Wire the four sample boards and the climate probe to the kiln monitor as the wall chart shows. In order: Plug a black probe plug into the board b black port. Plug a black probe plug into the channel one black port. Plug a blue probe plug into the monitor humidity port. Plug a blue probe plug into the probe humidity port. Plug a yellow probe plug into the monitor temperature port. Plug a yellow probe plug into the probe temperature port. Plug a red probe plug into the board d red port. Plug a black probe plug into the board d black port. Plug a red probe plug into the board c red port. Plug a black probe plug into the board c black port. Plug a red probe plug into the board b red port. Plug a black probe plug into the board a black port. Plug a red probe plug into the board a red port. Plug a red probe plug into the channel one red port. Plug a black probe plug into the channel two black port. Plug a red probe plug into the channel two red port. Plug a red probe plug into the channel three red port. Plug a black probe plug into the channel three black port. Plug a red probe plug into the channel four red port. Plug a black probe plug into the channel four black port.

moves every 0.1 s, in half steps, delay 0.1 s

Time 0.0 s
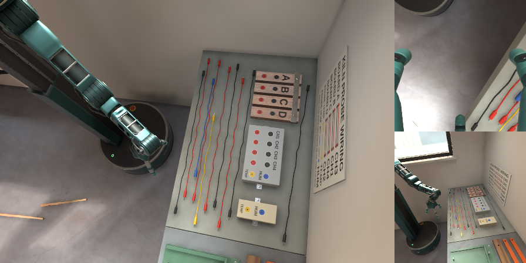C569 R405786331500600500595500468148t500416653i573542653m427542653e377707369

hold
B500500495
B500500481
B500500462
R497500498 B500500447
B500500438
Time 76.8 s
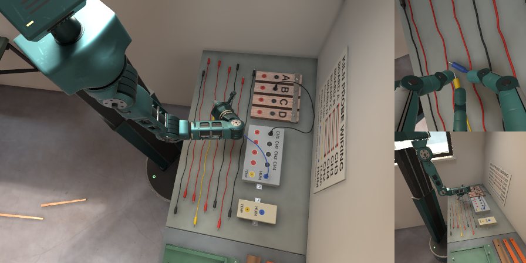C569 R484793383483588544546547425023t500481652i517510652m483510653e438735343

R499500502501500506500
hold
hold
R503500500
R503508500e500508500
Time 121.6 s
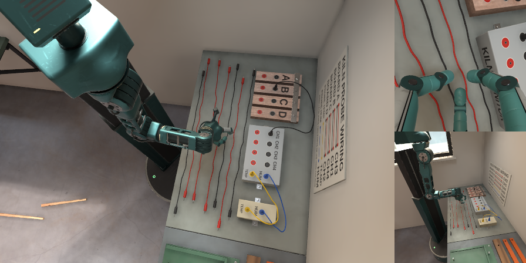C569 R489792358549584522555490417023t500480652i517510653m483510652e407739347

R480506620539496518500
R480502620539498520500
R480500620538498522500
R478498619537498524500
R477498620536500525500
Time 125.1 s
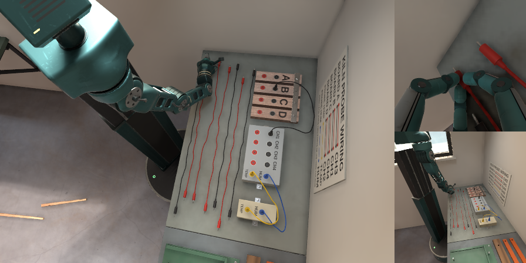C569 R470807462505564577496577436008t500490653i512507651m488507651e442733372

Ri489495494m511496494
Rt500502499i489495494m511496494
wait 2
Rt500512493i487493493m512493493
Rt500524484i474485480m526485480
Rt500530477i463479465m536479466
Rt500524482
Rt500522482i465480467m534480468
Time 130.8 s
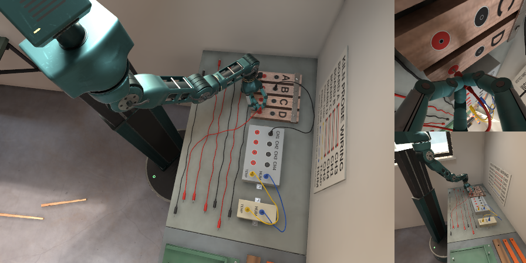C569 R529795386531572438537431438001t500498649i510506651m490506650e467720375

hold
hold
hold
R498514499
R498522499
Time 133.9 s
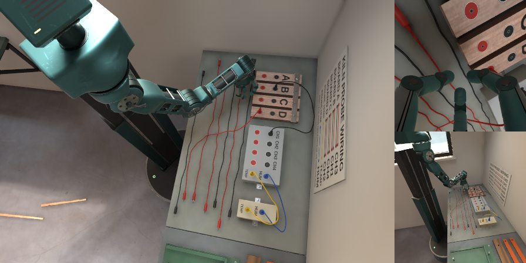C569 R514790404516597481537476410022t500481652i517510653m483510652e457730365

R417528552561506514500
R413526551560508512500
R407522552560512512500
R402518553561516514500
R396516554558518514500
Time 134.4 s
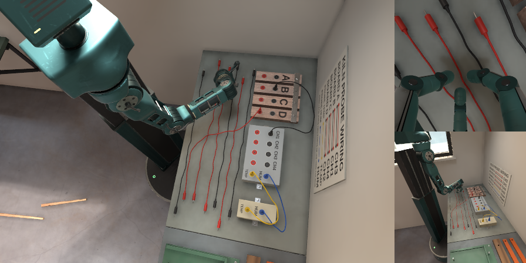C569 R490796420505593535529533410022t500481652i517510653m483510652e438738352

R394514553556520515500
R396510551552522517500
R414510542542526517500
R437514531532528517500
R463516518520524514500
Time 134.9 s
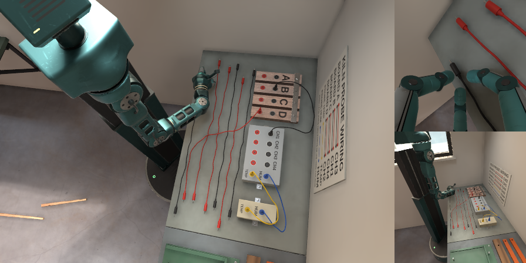C569 R465797434505569572504572431022t500481652i517510653m483510652e420740341

R484514509510518510500
R497508505
hold
hold
hold
R501502516
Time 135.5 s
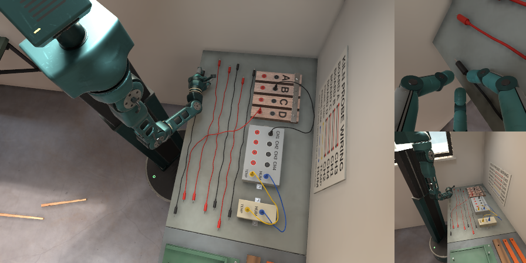C569 R462799436509565576492576436022t500481652i517510653m483510652e419740339

R504508529
R505518535
R505526531
R502530521500498500500
R501528508
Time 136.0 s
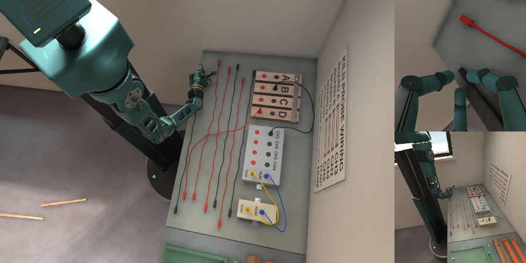C569 R463803443509564576492576436022t500481652i517510653m483510652e424740345

R500516503
hold
R498506499m499501500
Rm498501501
Rt500509500i491495500m509495500
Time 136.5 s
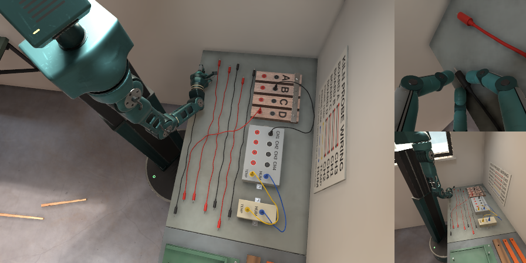C569 R463806444509564576493577436021t500481652i516509652m484509652e427740349

Rt500511500i484491492m517490491
Ri486492493m515491491
Ri489495494m512495492
Ri490496495m511495493
Rt500501500i490496495m511495494
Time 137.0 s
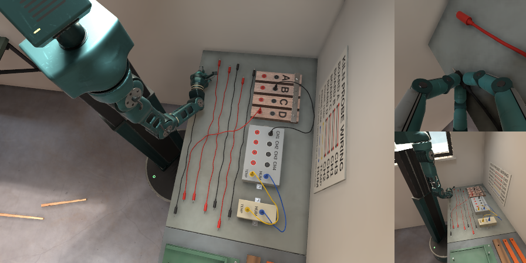C569 R463807444509564576493577436007t500491652i512507652m488507651e427740349

Ri490496495m511495494
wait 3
Rt500512493i487492492m512493493
Rt500524484i473484479m526485480
Rt500530477i463479465m536479467
R500504497t500525481i463479465m536480467
Rt500521484m536480466
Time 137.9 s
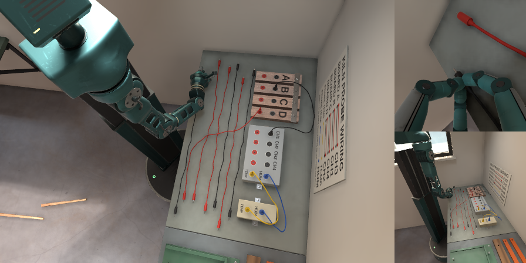C569 R463806444509564576493577436000t500499648i510506651m489506650e427740349

Rt500522483i465480467m534480468
Ri465480466
hold
hold
Rt500490506
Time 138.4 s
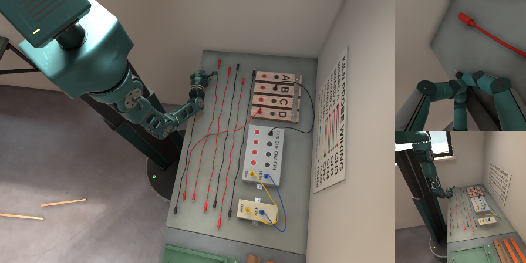C569 R463806444509564577493577437001t500503646i510506651m489506651e427740349

Rt500484508m535480467
Rt500479510
Rt500491505
Rt500505498
Rt500510495
hold
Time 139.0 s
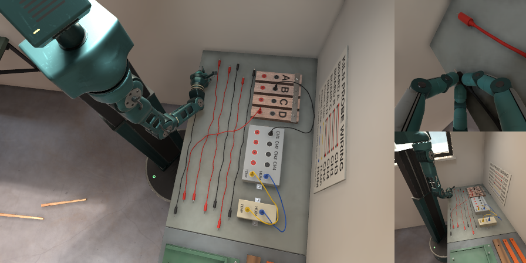C569 R463806444509564577493577437006t500490653i510506651m489506651e427740349

hold
hold
R500492497
R500478497
R506468499501490496500
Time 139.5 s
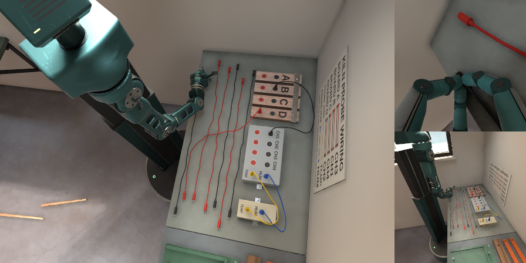C569 R463805444509564576493576436003t500495650i510506651m489506651e426740348

R516470494500480490500
R543468484493474485500
R570468473487472481500
R592472459478476480500
R603478450471480479500
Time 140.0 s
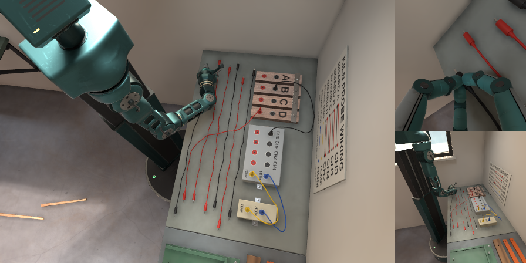C569 R474796440502569573515572432003t500495650i510506651m489506651e428740348

R607480445465482480500
R606480442462482481500
R605478441458484480500
R603476440455484481500
R600472441451486483500
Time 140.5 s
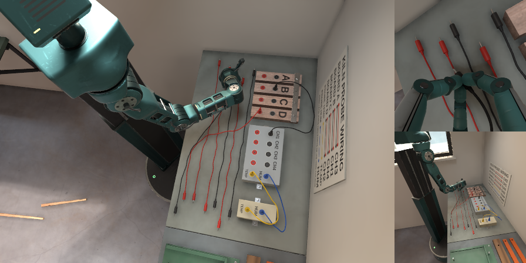C569 R502791423507588546539540417003t500495650i510506651m489506651e444737354

R598470440451488483500
R595468437449492482500
R590470434447494482500
R585476430445496484500
R579484429444496483500
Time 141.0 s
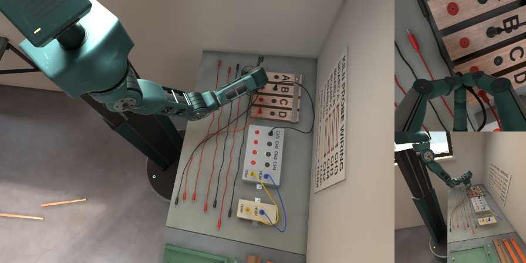C569 R528784404520598503548493413003t500495650i510506651m489506651e463728361

R568496431445494481500
R552510436445492481500
R533526450445484481500
R515536464451478483500
R501536481463478486500
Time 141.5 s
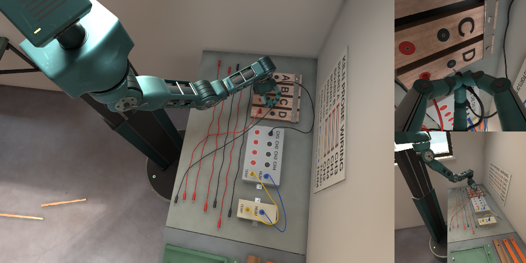C569 R543786385537583458550444433003t500495650i510506651m489506651e472720368

R495528497477484491500
R494516501488490496500
hold
hold
hold
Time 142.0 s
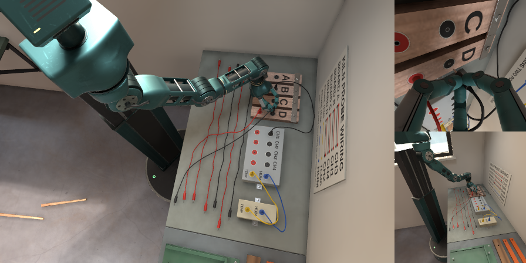C569 R543791383546574450552432448003t500495650i510506651m489506651e471720371

hold
R499506502500500497500
R500512500
R498516499
R500514500
R500514500
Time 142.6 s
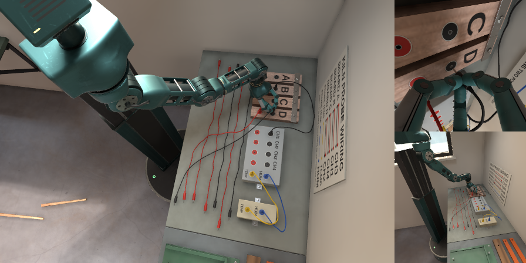C569 R543793383547573450551432448003t500495650i510506651m489506651e471720371

R500514500
R500510500
R497506500500500500500
hold
hold
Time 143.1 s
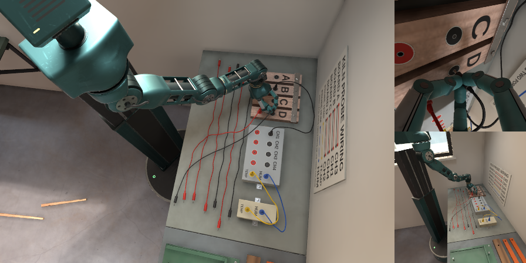C569 R543796384547573450551431448003t500495650i510506651m489506651e472718372

R500514500
R500522500
R498524499
R496524499
hold
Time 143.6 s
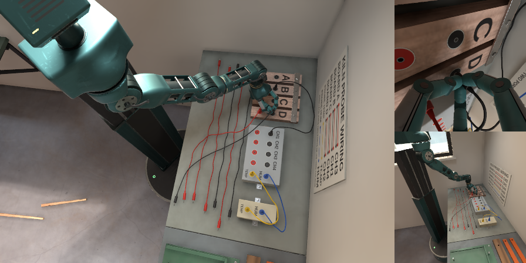C569 R544797384548572449550430449003t500495650i510506651m489506651e474716373

hold
R498514499
hold
hold
R498508499t500490502i482490488m519489488
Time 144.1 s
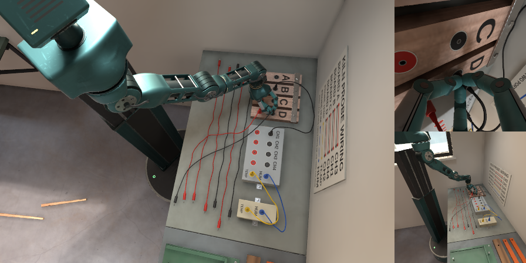C569 R544798384548572449550430449003t500495650i510506651m489506651e475715374

R498502499t500485502i509505502m493504502
R498502499i510506502m491505502
R498502499i511506503m490506503
Rt500495502i505503502m493504502
R496500499t500495502i499500500m499500500
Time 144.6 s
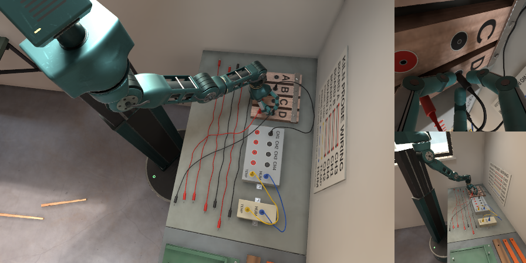C569 R543798384547573450551431448022t500484651i518510652m482510653e473717373

R495494504t500494502m503499499
R491486509t500494502
R487474515
R482462519t500500501
R474450523t500502500
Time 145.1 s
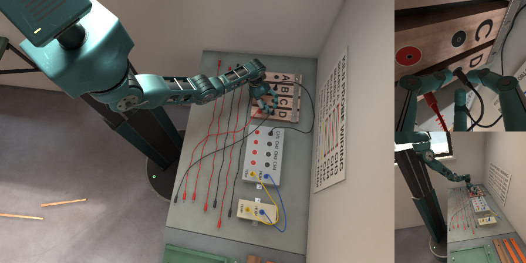C569 R542795386547573450551432448026t500478653i518510653m482510653e470719373

R471444528502502501500
R474446530515510503500t500502499
R479454534529520508500
R475464539542524510500
R471472545551524511500
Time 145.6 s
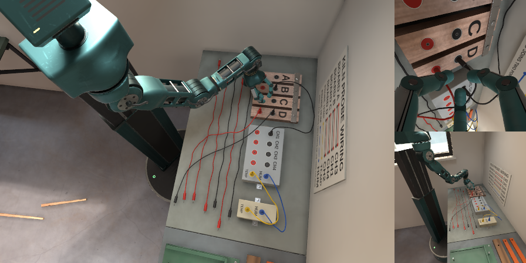C569 R534781394541580456549439437024t500480653i518510653m482510653e465724371

R466480549554520511500
R463484552556518510500
R461490553556518510500
R459492552555518512500
R459494552557518513500
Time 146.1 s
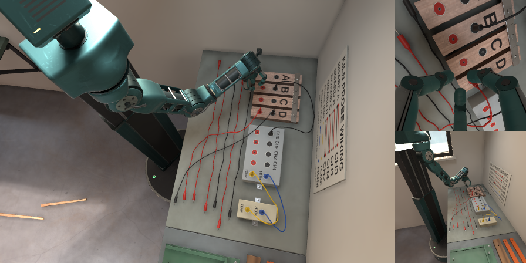C569 R525776408527596494538484409023t500480652i518510653m482510653e459729364

R456492552557518513500
R453492550556520515500
R450490550555520516500
R447488551555522516500
R446486553553522518500
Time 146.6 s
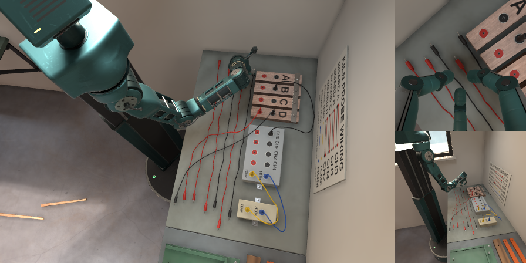C569 R512774424517590539520536409023t500480652i518510653m483510653e447736355

R444484551552524520500
R445484547548524522500
R455486537538520519500
R468490524525514513500
R484494513513508506500
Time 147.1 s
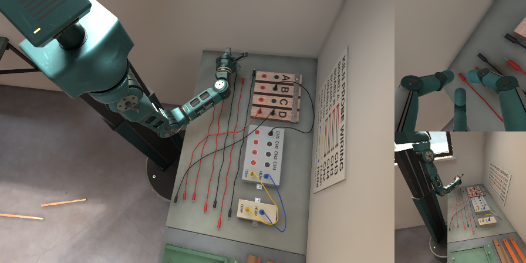C569 R498769437515568572492573432023t500480652i518510653m483510653e432740349

hold
hold
hold
R498504499
R498514499e500512500
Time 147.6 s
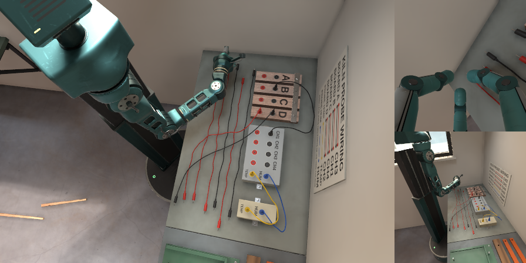C569 R496768439515565575487576437023t500480652i518510653m483510653e430740348

R500528500e500528500
R500540500e502540501
R500550500e502542501
R500550500e502542501
R500546500e502542501
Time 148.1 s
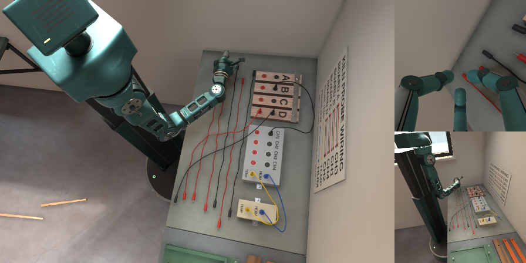C569 R496777439515565575487576436023t500480652i518510653m483510653e430747348

R500542500e502542501
R500540500e500542500
R500540500e500542500
R500542500e500542500
R500540500e500542500
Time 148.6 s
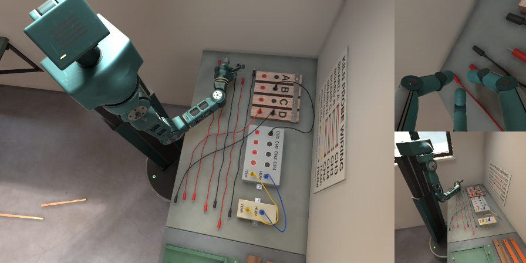C569 R496789439515565575487576437023t500480652i518510653m483510653e430759348

R500540500e500542500
R500538500e500542500
R500530500e500542500
R500516500e500526500
hold
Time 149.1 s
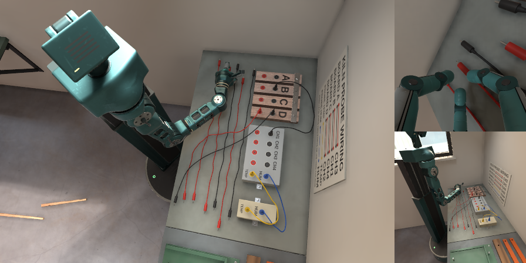C569 R496799439515565575488576437023t500480652i518510653m483510653e430770348

hold
hold
R500500500
hold
R501502508502498501500
R505506521502496501500
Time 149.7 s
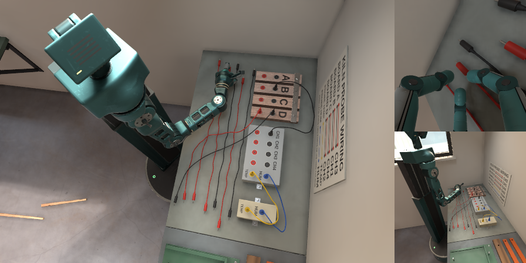C569 R496799439515565575487576437023t500480652i518510653m483510653e430771348

R508514530500494500500
R510524531500492500500
R508528523
R504530512
R499522504
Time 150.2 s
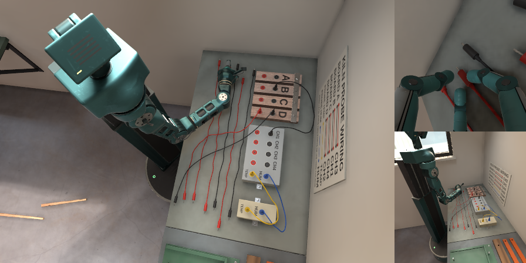C569 R497804446511564576490577437023t500480652i518510653m483510653e436770353

hold
R498506499500500500500
hold
Rt500502500i499499500m501499500
Rt500511500i484491492m516491492
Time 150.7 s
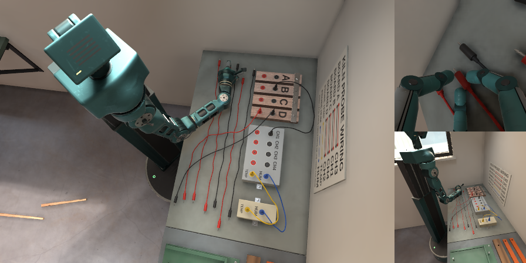C569 R497806447511564576491577437022t500480652i517510652m483510652e437770354

hold
R500502500i487493494m513493494
Ri489494495m511494495
Rt500502500
Rt500503499i489494494m511494494
Rt500503499
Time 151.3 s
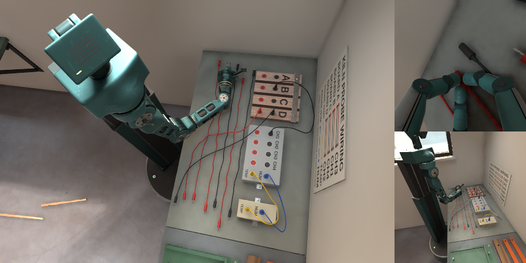C569 R497807446511564576490577437007t500492653i512507651m488507651e437770354

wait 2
Rt500507496i494497497m506497497
Rt500519488i479488486m521488486
Rt500529479i467481471m533481471
Rt500527479i464479466m536479466
Rt500523482
Rt500523481i466480468m535480468
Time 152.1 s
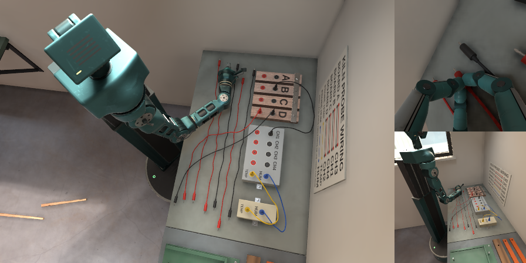C569 R497806446511564576490577437000t500500648i510506650m489506650e437770354

Rt500523482
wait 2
Rt500498502
Rt500489506
Rt500486507
Rt500485507
Rt500499500
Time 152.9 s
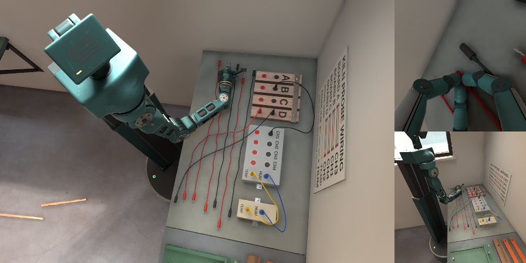C569 R497806446511564576490577437007t500489654i510506650m490506650e437770354

Rt500507496
hold
hold
hold
R500488500
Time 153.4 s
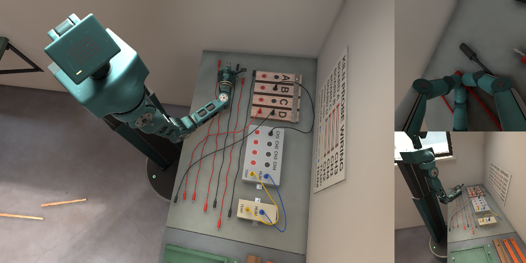C569 R497806446511564576490577437004t500493651i510506650m490506650e437770353

R502474501498498499500
R506462499492488497500
R513462492483476493500
R529462479470470491500
R546464466457470492500
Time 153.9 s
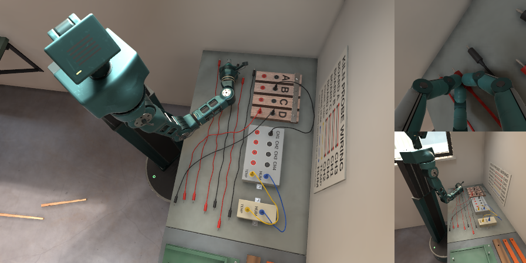C569 R499799445505570571501571430004t500493651i510506650m490506650e440769355

R558466455448478490500
R561472448445484491500
R558474445444488493500
R553474445442490491500
R551472445442494491500
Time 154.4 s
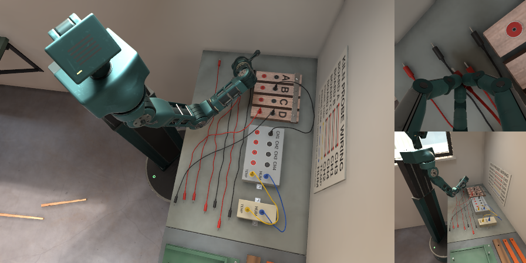C569 R514792431502595530520529406004t500493651i510506650m490506650e459760364

R548474446442496491500
R545476446442496491500
R543480445441498493500
R539490444441500493500
R535500446442498491500
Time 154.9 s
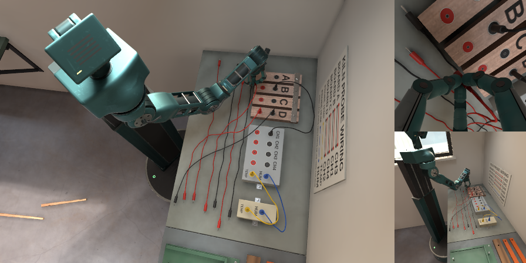C569 R527786414509597477523476406004t500493651i510506650m490506650e473748375

R527514455444494490500
R519526467446490489500
R511528481460490491500
R505524493476490493500
R498516499488492496500
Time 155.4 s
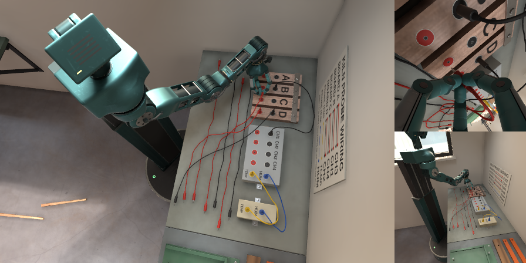C569 R533789403519576438524436427004t500493651i510506650m490506650e475739384

hold
hold
hold
hold
hold
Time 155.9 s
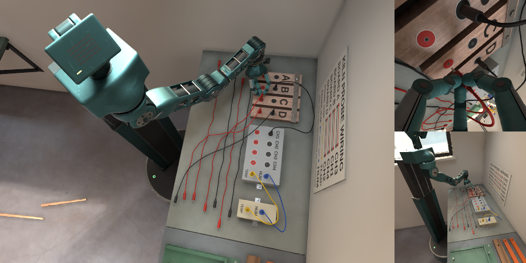C569 R533791403521574436525433430004t500493651i510506650m490506650e474739386

hold
R500500500
hold
R500506500497500498500
R500512500492500497500
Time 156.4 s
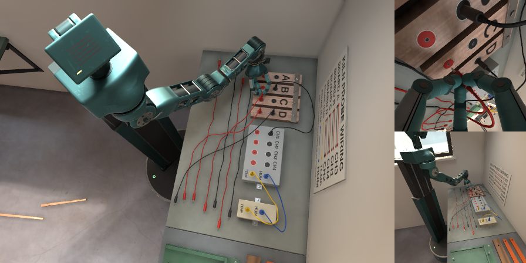C569 R533791403521574436525433430004t500493651i510506650m490506650e474739386

R500514500494500498500
R500512500
R500514500
R500516500
R500512500
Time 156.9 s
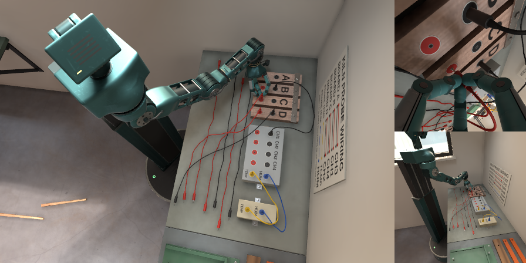C569 R533795403522571433524430433004t500493651i510506650m490506650e474738387

hold
hold
R500516500
R500524500
R500524500
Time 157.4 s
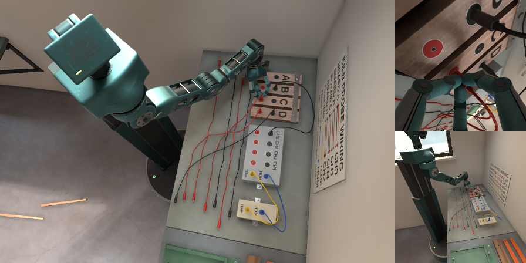C569 R533796403522571433524430433004t500493651i510506650m490506650e474738387

R498524499
R500520500
R500516500
hold
hold
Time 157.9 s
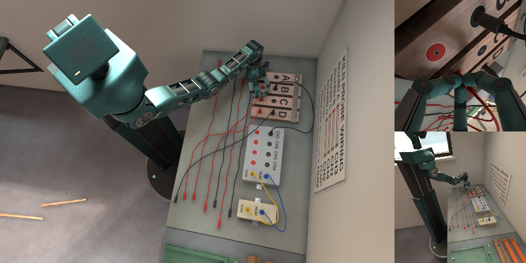C569 R533798403523571433523429433004t500493651i510506650m490506650e475737388

R500510500500500503500t500501500i481489487m520489487
R500504500t500499500i499500500m501500500
Ri501500500m499500500
Rt500498500i501501500m499501500
R500500497t500497500i502501500m499501500
Rt500497500i503502500m498501500
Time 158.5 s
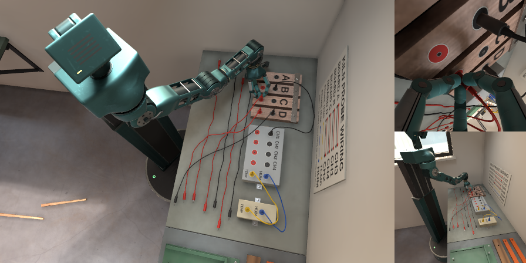C569 R533798403522571433524430433007t500492651i511507651m488507651e475738388

R500492503t500491501i507504501m494504501
R498484510t500491501i508505502m492505501
R493472520i506503502m495503501
R490462528i501501501m499501501
R488450535t500499500i498499500m502499500
